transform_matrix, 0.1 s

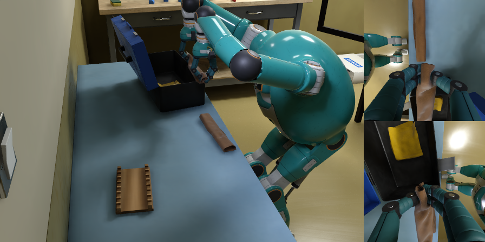R 420 -138 204, -2 0 -100, -100 0 2, 0, tips 0 -11 145, 12 3 147, -12 3 147. L 418 54 203, -2 0 -100, 100 0 -2, 0, tips 0 12 145, 12 -3 147, -12 -2 146. Base. Camera 805 1312 788, -20 -84 -51, -97 23 0
right matrix: -0.004 -1.000 -0.017 0.420 -1.000 0.004 0.000 -0.138 0.001 0.017 -1.000 0.204; gripper: 0.000; thumb: 0.000 -0.011 0.145; index: 0.012 0.003 0.147; middle: -0.012 0.003 0.147
left matrix: -0.001 1.000 -0.019 0.418 1.000 0.001 0.003 0.054 0.003 -0.019 -1.000 0.203; gripper: 0.000; thumb: 0.000 0.012 0.145; index: 0.012 -0.003 0.147; middle: -0.012 -0.002 0.146
base: 0.000 0.000 0.000

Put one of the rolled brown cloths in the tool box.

right matrix: -0.005 -1.000 -0.015 0.419 -1.000 0.005 0.000 -0.138 0.000 0.015 -1.000 0.205; thumb: 0.000 0.021 0.124; index: 0.012 -0.023 0.131; middle: -0.012 -0.024 0.130
left matrix: -0.001 1.000 -0.017 0.417 1.000 0.001 0.002 0.054 0.002 -0.017 -1.000 0.204; thumb: 0.000 -0.020 0.125; index: 0.012 0.023 0.131; middle: -0.012 0.022 0.131
base: -0.003 -0.006 0.002
